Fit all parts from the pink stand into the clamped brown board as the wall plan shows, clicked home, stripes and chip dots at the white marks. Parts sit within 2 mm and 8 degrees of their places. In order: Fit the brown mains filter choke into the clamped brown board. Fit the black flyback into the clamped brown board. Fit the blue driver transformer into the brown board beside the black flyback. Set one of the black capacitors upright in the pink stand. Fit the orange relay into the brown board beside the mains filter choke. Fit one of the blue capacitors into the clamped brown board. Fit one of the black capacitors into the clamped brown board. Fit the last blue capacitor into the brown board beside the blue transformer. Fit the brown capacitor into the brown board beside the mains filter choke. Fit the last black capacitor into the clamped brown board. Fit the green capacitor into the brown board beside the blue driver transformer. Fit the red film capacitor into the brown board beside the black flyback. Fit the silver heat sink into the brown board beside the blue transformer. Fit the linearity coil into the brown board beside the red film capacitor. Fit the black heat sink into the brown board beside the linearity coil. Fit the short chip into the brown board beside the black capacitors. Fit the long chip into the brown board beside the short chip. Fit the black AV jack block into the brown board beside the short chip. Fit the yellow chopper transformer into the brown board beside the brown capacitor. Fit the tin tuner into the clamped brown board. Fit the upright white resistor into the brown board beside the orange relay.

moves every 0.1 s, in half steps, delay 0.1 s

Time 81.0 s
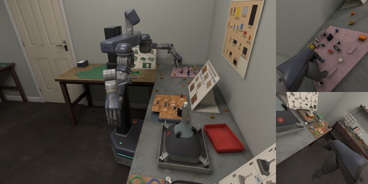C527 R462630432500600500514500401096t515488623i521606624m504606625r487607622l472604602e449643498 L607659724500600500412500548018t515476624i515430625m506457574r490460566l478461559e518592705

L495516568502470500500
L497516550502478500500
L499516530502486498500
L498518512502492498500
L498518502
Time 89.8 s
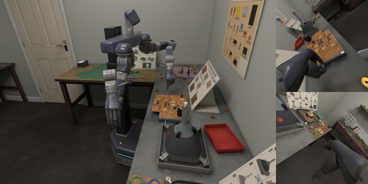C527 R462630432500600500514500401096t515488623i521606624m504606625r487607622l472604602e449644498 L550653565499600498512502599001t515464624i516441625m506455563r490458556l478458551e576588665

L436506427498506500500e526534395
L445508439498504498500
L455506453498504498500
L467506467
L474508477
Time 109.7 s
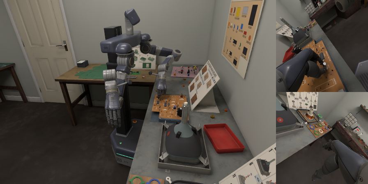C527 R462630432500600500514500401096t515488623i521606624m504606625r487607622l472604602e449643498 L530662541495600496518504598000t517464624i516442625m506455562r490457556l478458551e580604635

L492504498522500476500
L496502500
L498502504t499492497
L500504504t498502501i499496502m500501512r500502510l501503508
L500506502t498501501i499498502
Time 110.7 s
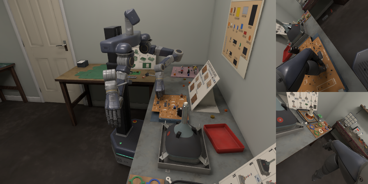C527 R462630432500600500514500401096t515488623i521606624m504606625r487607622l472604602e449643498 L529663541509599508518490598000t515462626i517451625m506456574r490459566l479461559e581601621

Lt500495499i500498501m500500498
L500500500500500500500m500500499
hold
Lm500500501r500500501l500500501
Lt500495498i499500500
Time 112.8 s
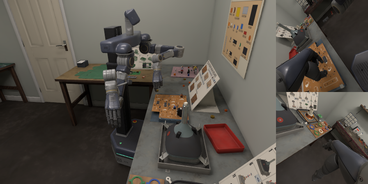C527 R462630432500600500514500401096t515488623i521606624m504606625r487607622l472604602e449643498 L525644542509599509518490598015t515474624i515432625m507456574r490460566l479461559e582591618

hold
B498495500
Lt500499500 B495487500
B492478500
B489469500
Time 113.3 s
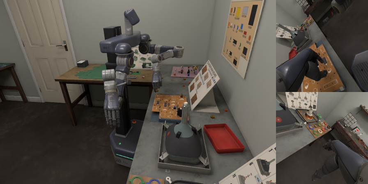C527 R460630430500600500514500401096t515488623i521606624m504606625r487607622l472604602e447643496 L522644540508599509518490598015t515474624i515432625m507456574r490460566l479461559e580591616

B486461500
B484454500
B482449499
B480444499
B478441500
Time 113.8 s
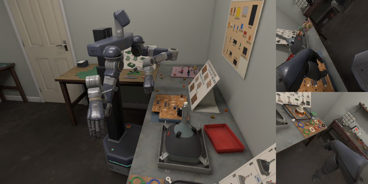C527 R442630410500600500514500401096t515488623i521606624m504606625r487607622l472604602e431643478 L505644520509599509518490598015t515474624i515432625m507456574r490460566l479461559e565591598

B478439500
B478438500
B478439500
B479442500
B480445499
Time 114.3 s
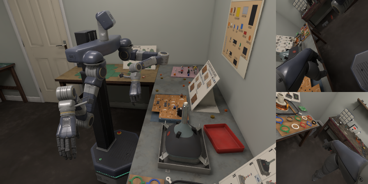C527 R418631383500600500514500401096t515488623i521606624m504606625r487607622l472604602e408643451 L481645493509599509518490598015t515474624i515432625m507456574r490460566l479461559e541591571

B482449499
B484456500
B487463500
B489471500
B492479500
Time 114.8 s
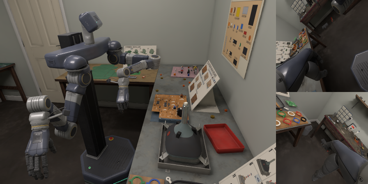C527 R400631363501600500514500401096t515488623i521606624m504606625r487607622l472604602e389643430 L463644473509599509518490598015t515474624i515432625m507456574r490460566l479461559e522591550

B496488500
hold
hold
hold
hold
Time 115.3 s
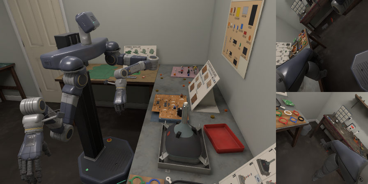C527 R397630360500600500514500401096t515488623i521606624m504606625r487607622l472604602e385643425 L460645470509599509518490598015t515474624i515432625m507456574r490460566l479461559e518591546

hold
hold
hold
hold
L492516508500492496500
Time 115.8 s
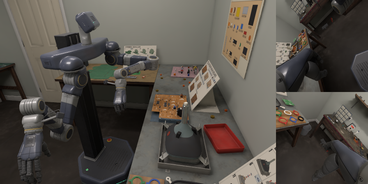C527 R397631360500600500514500401096t515488623i521606624m504606625r487607622l472604602e385643426 L460645470509599509518490598015t515474624i515432625m507456574r490460566l479461559e518591545

L484536512500484492500
L476556516500474488500
L472570521502468484500
L468576523502464482500e461548425
L468576523500464480500
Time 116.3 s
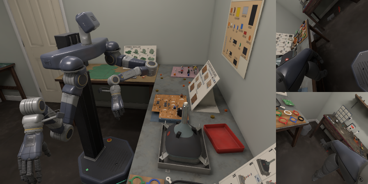C527 R397631360500600500514500401096t515488623i521606624m504606625r487607622l472604602e385643426 L455658474516598513495487599015t515474624i515432625m507456574r490460566l479461559e514599536

L468578521500464480500
L468578521502464482500
L470578523502464482500e429564449
L470578523502464482500e427562459
L470578523502464482500e423564471
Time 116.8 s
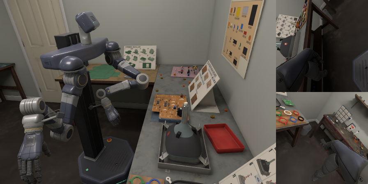C527 R397630360500600500514500401096t515488623i521606624m504606625r487607622l472604602e385643426 L447680480527594523459490591015t515474624i515432625m507456574r490460566l479461559e498616519

L470578521502464482500e418562481
L470576519500466482500e416558488
L470574521500466482500e418552495
L476562520500472486500e432540497
L484544514500480490500
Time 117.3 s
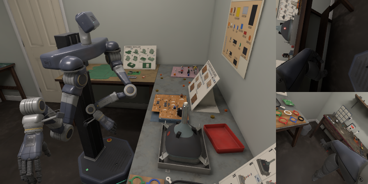C527 R397631360500600500514500401096t515488623i521606624m504606625r487607622l472604602e385643426 L439701486533588534431498572015t515474624i515432625m507456574r490460566l479461559e475632514

L492522508
L498506502500498500500
hold
L500498502
hold
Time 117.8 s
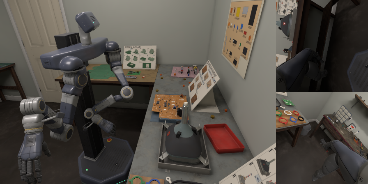C527 R397630360500600500514500401096t515488623i521606624m504606625r487607622l472604602e385643426 L438705487534587537426500567015t515474624i515432625m507456574r490460566l479461559e469636514

hold
hold
R498504502 L498504502
R498510502e500512500 L498512500e498512498
R500518502e498522498 L500520500e500522498
R500526502e498530496 L500528502e500532498
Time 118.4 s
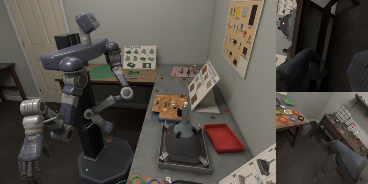C527 R397633360500600500514500401096t515488623i521606624m504606625r487607622l472604602e385645426 L438707487534587537426500568015t515474624i515432625m507456574r490460566l479461559e469637514

R498534502e500538498 L500536502e500538500
R498542502e502542502 L500542502e498542500
R500550502e504546508 L500548502e496542502
R500546502e502544508 L500548502e496542500
R498540504e500540502 L500542502e498540500
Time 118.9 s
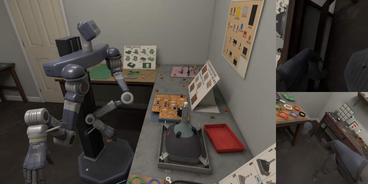C527 R397644360500600500514500401096t515488623i521606624m504606625r487607622l472604602e385655427 L438719487534587537426500568015t515474624i515432625m507456574r490460566l479461559e469648514

R498536504e500540500 L498538502e498540498
R500538502e500540498 L498538502e498540498
R500538502e500540498 L500538500e500540500
R500540502e500540500 L500540500e498542500
R500538502e500540500 L500540502e498540500
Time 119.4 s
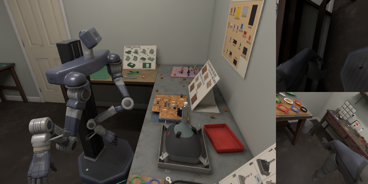C527 R397656360500600500514500401096t515488623i521606624m504606625r487607622l472604602e385667427 L438730487534587537426500568015t515474624i515432625m507456574r490460566l479461559e469659514

R498540502e500540502 L500540502e498540500
R498538502e500540500 L500538502e498540500
R500536502e500538498 L500538502e500540498
R500538502e500540500 L500540500e498540498
R498538502e500540500 L500538500e498540498
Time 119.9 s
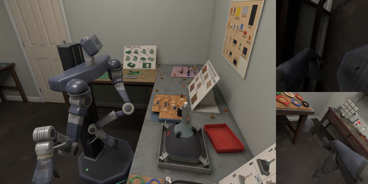C527 R397667360500600500514500401096t515488623i521606624m504606625r487607622l472604602e385678427 L438742487534587537426500568015t515474624i515432625m507456574r490460566l479461559e469670514

R498536502e498538498 L498536502e500540498
R500538502e500540498 L500538502e498540500
R500540502e500542502 L500542502e498542500
R500540502e500542502 L500542502e498542500
R498538502e500540500 L500540502e498540500
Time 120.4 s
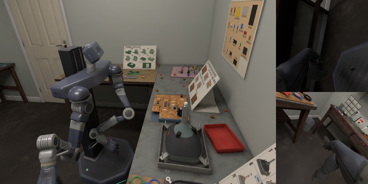C527 R397678360500600500514500401096t515488623i521606624m504606625r487607622l472604602e385689427 L438753487534587537426500568015t515474624i515432625m507456574r490460566l479461559e469681514

R498534502e500538498 L500536500e500538498
R500536502e500538500 L500538500e498540498
R500536502e500538500 L500538502e498540498
R500536502e500538500 L498536502e498540500
R500536502e500538500 L500536500e498538500
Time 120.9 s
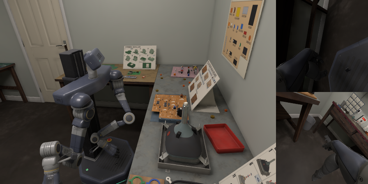C527 R397689360500600500514500401096t515488623i521606624m504606625r487607622l472604602e385700427 L438764487534587537426500568015t515474624i515432625m507456574r490460566l479461559e469692514

R500536502e500538500 L500538502e500538498
R498536502e500538498 L500536502e500538498
R498532502e498536494 L500532500e500538498
R500524502e496532490 L500526500e502536498
R500516502e496522494 L500518502e500524498
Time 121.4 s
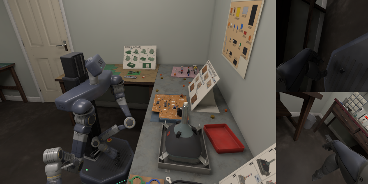C527 R397699360500600500514500401096t515488623i521606624m504606625r487607622l472604602e385711426 L438774487534587537426500568015t515474624i515432625m507456574r490460566l479461559e469703514

Re498510498 Le498510498
hold
R500500502
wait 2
L498502500
L494510502504500496500
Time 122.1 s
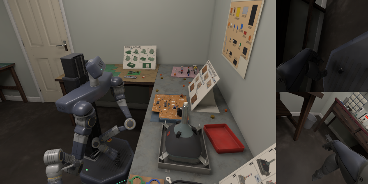C527 R397700360500600500514500401096t515488623i521606624m504606625r487607622l472604602e385713425 L438775487534587537426500568015t515474624i515432625m507456574r490460566l479461559e469706514

L490518506508502492500
L484526508510504488500
L480534508514506486500
L480538510516506484500
L480536510514504484500
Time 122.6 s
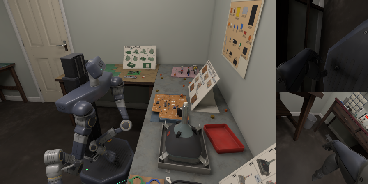C527 R397700360500600500514500401096t515488623i521606624m504606625r487607622l472604602e385713425 L435781489542580543428500570015t515474624i515432625m507456574r490460566l479461559e460708512

L484530510512504488500
L488522506508504492500
L494520504504502496500
L498522502
L500522500
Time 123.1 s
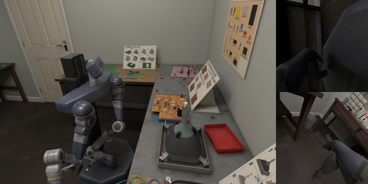C527 R397700360500600500514500401096t515488623i521606624m504606625r487607622l472604602e385713425 L431788491551570550430500572015t515474624i515432625m507456574r490460566l479461559e446709511

L500516500
L500510500
L500506500
hold
hold
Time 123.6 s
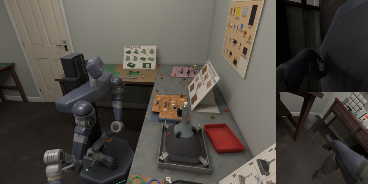C527 R397700360500600500514500401096t515488623i521606624m504606625r487607622l472604602e385713425 L431792491551570549430500572015t515474624i515432625m507456574r490460566l479461559e443710512

hold
hold
hold
L500500500
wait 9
R500500502
R500502502 L500502500
hold
L500502502
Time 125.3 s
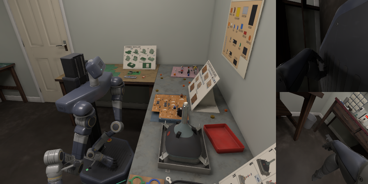C527 R397701360500600500514500401096t515488623i521606624m504606625r487607622l472604602e385714426 L431793490551570549431500572015t515474624i515432625m507456574r490460566l479461559e443710512

hold
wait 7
Lt500495500i500504500
hold
Lt500495500i500504500
Lt500495500i500504500
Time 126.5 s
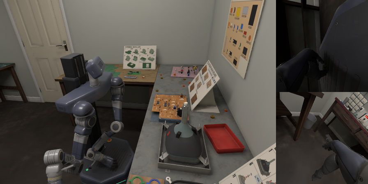C527 R397701360500600500514500401096t515488623i521606624m504606625r487607622l472604602e385714426 L431793491551570549431500572010t515470624i515434625m507456574r490460566l479461559e443710512

Lt500496500i500504500
Lt500496500i500504500
Lt500495500i500504500
Lt500495500i501505500
Lt500497499i500503499
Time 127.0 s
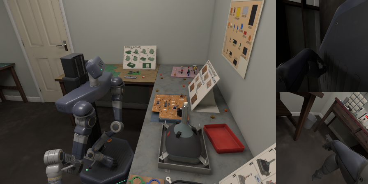C527 R397701360500600500514500401096t515488623i521606624m504606625r487607622l472604602e385714426 L431793491551570549431500572002t515464625i515439626m507456574r490460566l479461559e443710512

Lt501494497i501507497m500500498r500500498l500500498
Lt501493497i501508497m500500497r500500497
Lt501491497i501509497m500500497r500500497l501500497
Li501508498m500500497r500500497
Lm500500497r500500497l501499498
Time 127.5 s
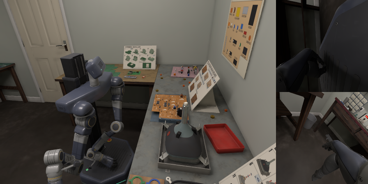C527 R397701360500600500514500401096t515488623i521606624m504606625r487607622l472604602e385714426 L431793491551570549431500572000t515464624i516441625m507456571r490460563l479461557e443710512

Lm500500497r500500497l500500498
L500498500i501509497m500500497r500500497l500500498
L500492500m500500497l500500498
L500484500m500500497r500499497l500499498
L500480500
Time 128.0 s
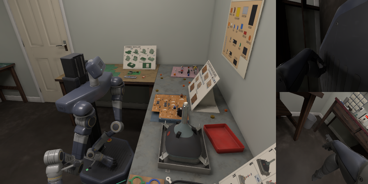C527 R397701360500600500514500401096t515488623i521606624m504606625r487607622l472604602e385714426 L431792490551570549431500572000t515463624i516441625m507456567r490460559l479461554e443710512

L502476500t501491497m500500497l500499499
L500472500
L500474502m500499498r499499499l500499499e514494488
hold
hold
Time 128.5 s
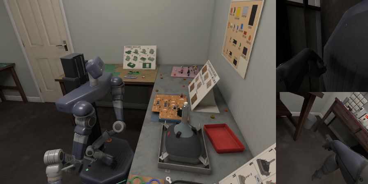C527 R397701360500600500514500401096t515488623i521606624m504606625r487607622l472604602e385714426 L431786490551571549431500572000t515463624i516441625m507455563r490459557l478459552e448709510

Lr500499499
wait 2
L500498500
R500492502e500494500 L500492500e498492500
R500484502e500484500 L500484500e498484500
R500474502e500476500 L500476500e498476500
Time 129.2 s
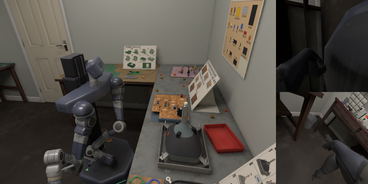C527 R397700360500600500514500401096t515488623i521606624m504606625r487607622l472604602e385713425 L432785490551570549431500572000t515463624i516441625m507455562r490457556l478459551e448708510

R498466502e500468500 L500468502e498468500
R498460500e500460500 L500460502e500462500
R500454500e498456496 L500454500e502458500
R500446502e498452490 L500448500e504458498
R500452502e498456494 L500452502e502458498
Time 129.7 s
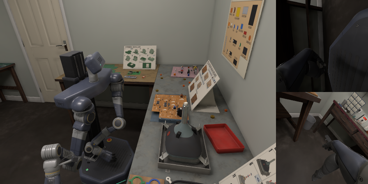C527 R397691360500600500514500401096t515488623i521606624m504606625r487607622l472604602e384704425 L432775490551570549431500572000t515463624i516441625m507455562r490457556l478459551e449699510

R500458502e500460500 L500460502e498460500
R500460502e500462502 L500462500e498460500
R500458502e500460500 L500460500e498460500
R500458502e500460500 L500458500e500460500
R500460502e500460500 L500460502t502491498r500499500e498460500
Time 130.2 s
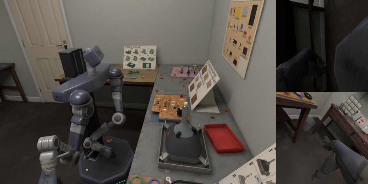C527 R397678360500600500514500401096t515488623i521606624m504606625r487607622l472604602e384692424 L432763490551570549431500572000t515463624i516441625m507455562r490457556l478459551e449687510

R500458502e500460500 L500460502e498460500
R498458502e500460500 L500460500e498460500
R500460502e500462502 L500462500e498460500
R500458502e500460500 L500460502e500460498
R500458502e500460500 L500458502e500460500
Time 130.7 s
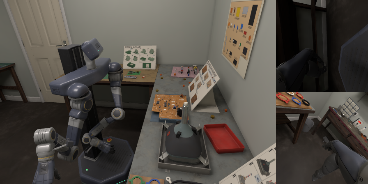C527 R397667360500600500514500401096t515488623i521606624m504606625r487607622l472604602e384681424 L432752490551570549431500572000t516463625i516441625m507455562r490457556l478459551e449676510

R500458502e500458498 L500456500e500458500
R500460502e500460500 L500460502e498460500
R498460502e500462502 L500462502e496460500
R498458502e500460500 L500460502e498460500
R500456502e500460498 L500458500e498458500
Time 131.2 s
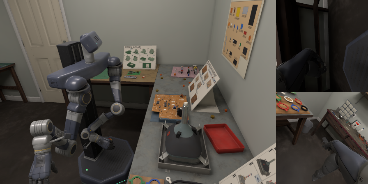C527 R397656360500600500514500401096t515488623i521606624m504606625r487607622l472604602e384670424 L432741490551570549431500572000t516463625i516441625m507455562r490457556l478459551e449665510

R500458502e500460500 L500458500e498458500
R500460502e500460502 L500460502e498458500
R500458502e500458500 L500460502e498458500
R500456502e500458498 L500458502e498458500
R500458502e500460500 L500458502e498458500
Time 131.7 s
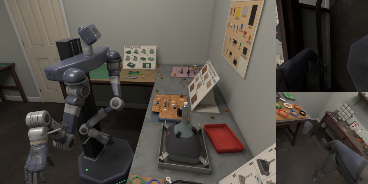C527 R397645360500600500514500401096t515488623i521606624m504606625r487607622l472604602e384658424 L432729490551570549431500572000t516463625i516441625m507455562r490457556l478459551e449654510

R500458502e500458500 L500458502e498458500
R498456502e500458498 L500458500e498458500
R498458502e500460500 L500460500e498460500
R500466502e502464506 L500466502e494460500
R500474502e504470510 L500474502e490464500
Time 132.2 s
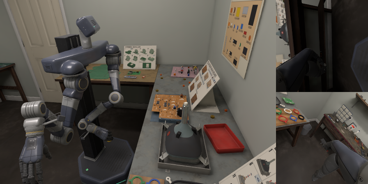C527 R397633360500600500514500401096t515488623i521606624m504606625r487607622l472604602e384647424 L432718490551570549430500572000t516463625i516441625m507455562r490457556l478459551e449642510

R500482502e502480506 L500484502e494478500
L498492502
hold
hold
hold
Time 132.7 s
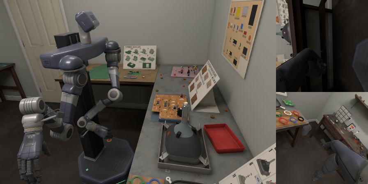C527 R397630360500600500514500401096t515488623i521606624m504606625r487607622l472604602e385643426 L431714490551570549431500572000t516463625i516441625m507455562r490457556l478459551e448637510

L506492492500500508500
L512484478502500518500
L521474460503500532500
L529462447505500544500
L539454443503496548500
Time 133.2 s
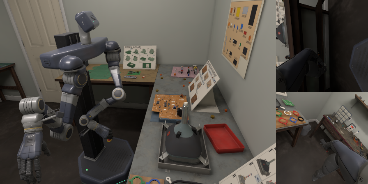C527 R397630360500600500514500401096t515488623i521606624m504606625r487607622l472604602e385643426 L434711485541576550431489572000t516463625i516441625m507455562r490457556l478459551e458635510

L545448445501492548500e594472520
L553442451497486544500e589472530
L563434459491480540500
L568430475481476532500
R498496504 L572430491474472524500
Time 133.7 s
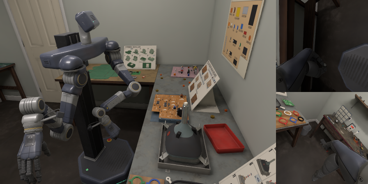C527 R397630359500600500514500401096t515488623i521606624m504606625r487607622l472604602e385642426 L446697471500586551436461566000t516463625i516441625m507455562r490457556l478459551e484629518

L572432505468468515500e560500585
L570436515466468509500e548502593
L566440523464468507500e534506599
L564446527464468507500
L561448531464468505500
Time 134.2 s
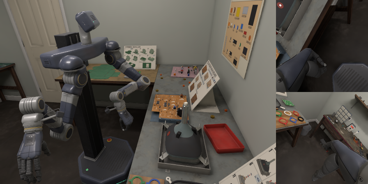C527 R397629360500600500514500401096t515488623i521606624m504606625r487607622l472604602e384642426 L464679471476595518423470557000t516463625i516441625m507455562r490457556l478459551e499629543

L561450533466466505500
L559452537466466505500t500490497
L559454541464468505500e474506610
L557456543464466505500e464502609
L559458547466464507500e452502603
